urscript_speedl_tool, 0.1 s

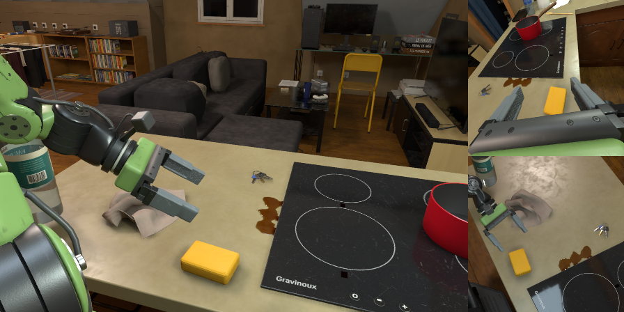R -69 308 479, 84 54 3, -2 8 -100, 94. Camera 478, 0 44 90, 100 -1 0

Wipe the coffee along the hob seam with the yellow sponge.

speedl(in_tool([-0.169, 0.004, 0.069, -0.79, -0.28, 0.39]), a=5)
rq_move(0)
